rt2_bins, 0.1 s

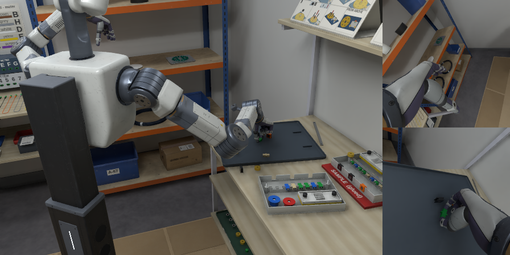R 636 -437 18, 0 0 -100, 96 -26 0, 12, tips 15 27 123, 16 66 124, 6 43 71, -10 40 63, -21 39 57. L 551 298 464, 0 0 -100, -100 0 0, 96, tips 15 12 123, 21 -106 124, 4 -106 125, -13 -107 122, -28 -104 102. Base. Camera -817 -796 814, 81 40 -44, 41 -91 -6

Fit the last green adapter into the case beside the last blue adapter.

0 126 127 141 128 128 130 255 128 129 128 128 128 128 128 128 127 128 128 128 128 128 127 128 128 128 128 128 128 0 128 128 128 128 128 128 128 128 128 128 128 128 128 128 128 128 128 128
